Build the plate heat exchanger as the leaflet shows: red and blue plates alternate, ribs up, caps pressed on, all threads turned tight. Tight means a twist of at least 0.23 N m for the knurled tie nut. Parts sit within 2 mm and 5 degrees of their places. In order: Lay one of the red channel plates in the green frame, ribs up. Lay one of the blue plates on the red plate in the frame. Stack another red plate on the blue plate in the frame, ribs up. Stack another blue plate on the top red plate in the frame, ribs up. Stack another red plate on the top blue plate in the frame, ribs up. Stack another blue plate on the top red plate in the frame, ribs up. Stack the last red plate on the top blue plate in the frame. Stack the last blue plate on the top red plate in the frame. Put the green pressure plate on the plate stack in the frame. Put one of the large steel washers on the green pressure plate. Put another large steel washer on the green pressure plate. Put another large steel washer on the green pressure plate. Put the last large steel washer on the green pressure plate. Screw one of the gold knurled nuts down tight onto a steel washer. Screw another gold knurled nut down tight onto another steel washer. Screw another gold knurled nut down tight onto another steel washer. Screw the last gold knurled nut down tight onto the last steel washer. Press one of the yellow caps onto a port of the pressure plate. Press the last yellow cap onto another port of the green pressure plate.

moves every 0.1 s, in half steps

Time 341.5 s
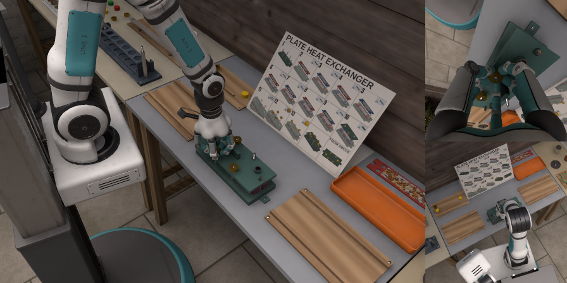C546 R508704436511599500599489510021t500482645i518496646m511515646r490515646l482496645e451555415

R498498498514604500500
R498498498512604498500i480504489m487484488l522496488
R498498500512604498500
R500498500512604498500i479504488m483488488r511483487l522495489
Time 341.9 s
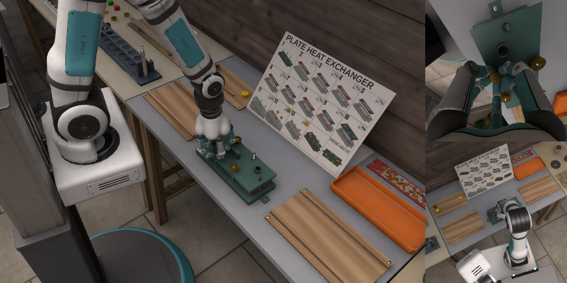C546 R508704436512599500576491436021t500482645i519495647m512514647r491516646l483496645e451555415

R500498500512606500500
R500498500514606500500
R498498500514604498500
R498498500512604498500r512485488l521495489
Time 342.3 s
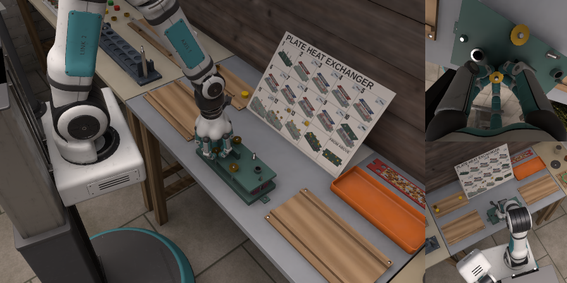C546 R508704436511599501507500400020t500481646i519495647m511514646r490514645l483495645e451555415

R500498500512604500500
R500498500512606500500
R500498500512598500500i484514488r511485489l521495489
R500498500508560499500
